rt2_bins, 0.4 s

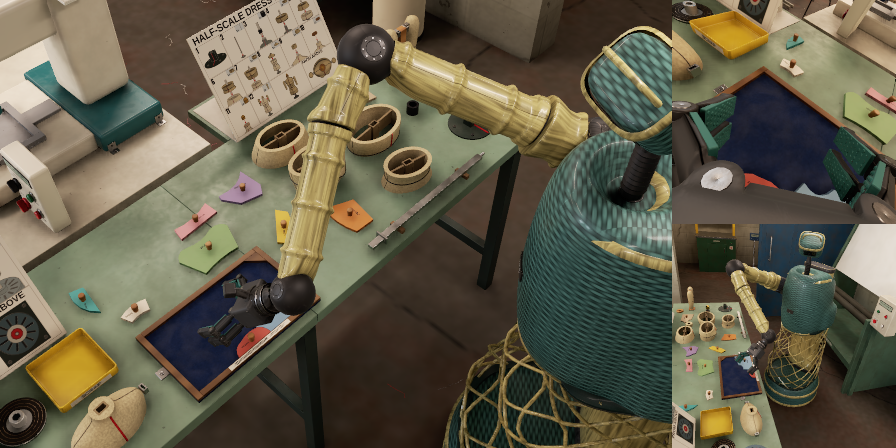R 808 139 846, 76 -11 -65, -15 -99 0, 112. Camera 385 977 2176, 13 -64 -76, -99 -17 -2

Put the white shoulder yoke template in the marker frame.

0 213 117 128 126 123 118 0
